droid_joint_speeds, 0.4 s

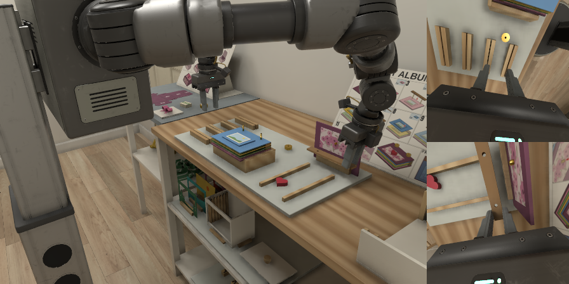R joints 95 35 -125 73 -50 22 -137, 605 -328 74, 0 22 -98, 100 1 0, 21. L joints 100 23 -114 110 -68 2 85, 480 171 133, 0 0 -100, -100 1 0, 36. Torso joints 787. Base. Camera -115 -812 512, 47 78 -41, 84 -54 -5

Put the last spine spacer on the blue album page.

[0.15, -0.06, 0.26, 0.69, -0.17, -0.34, 0.62, 1.00, 0.00, 0.00, 0.00, 0.00, 0.00, 0.00, 0.00, 0.67, 0.000, 0.000, 0.000, 0.000]
